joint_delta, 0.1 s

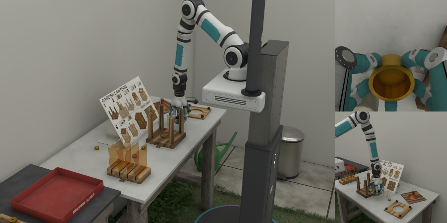R joints 18 52 121 0 7 -67, 436 -123 66, 0 0 -100, 67 74 0, 50, tips 0 -33 147, 32 -10 147, 19 27 147, -19 26 146, -31 -10 146. Torso joints 839. Base. Camera -481 1839 1073, 41 -82 -41, -89 -45 -1

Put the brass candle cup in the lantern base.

R499414540498548503485t500513495i484504493m491487493r509487493l515504494 B500500500
